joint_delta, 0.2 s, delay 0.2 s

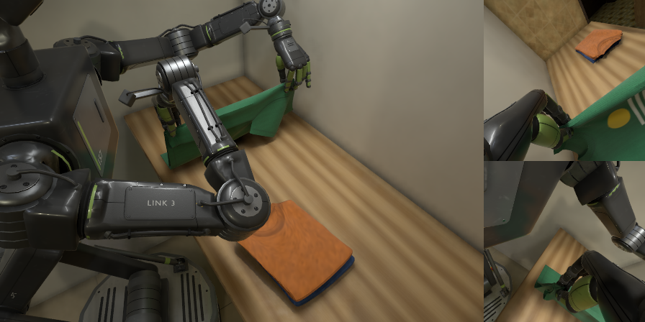R joints 71 4 -68 119 82 -79 -1, 224 128 166, 1 1 -100, -35 94 1, 0, tips 14 33 124, 21 48 125, 4 49 125, -12 47 122, -28 88 110. L joints 71 41 -46 69 91 -88 -47, 573 248 167, 1 1 -100, -35 94 0, 0, tips 16 -35 125, 22 -49 125, 5 -50 125, -12 -47 122, -28 -88 110. Torso joints 368. Base. Camera 306 -563 661, 11 73 -68, 98 -18 -5

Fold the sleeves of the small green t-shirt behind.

R529457515474512492524500t504529487i498483492m501492496r500501500l500501500 L519518512497512468496500t503468486i496517492m499508496r500499500l500499500 B500500500
